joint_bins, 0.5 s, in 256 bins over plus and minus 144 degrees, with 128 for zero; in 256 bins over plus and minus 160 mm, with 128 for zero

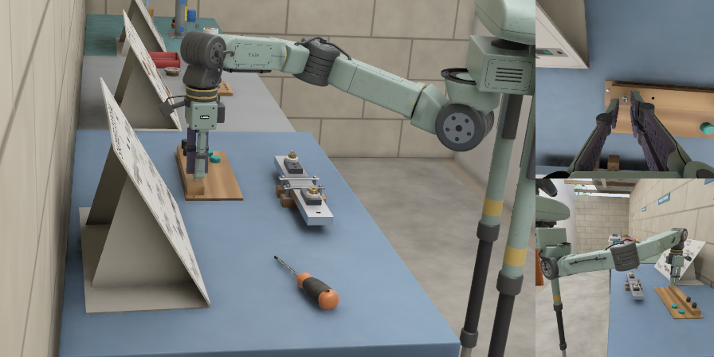R joints 22 103 -83 77 -79 100 39, 787 180 59, 0 0 -100, 31 -95 0, 18. Torso joints 582. Base. Camera 572 1896 681, 4 -94 -35, -100 -6 7

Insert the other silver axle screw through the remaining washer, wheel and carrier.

128 128 128 128 128 128 128 38 128 128 128 128
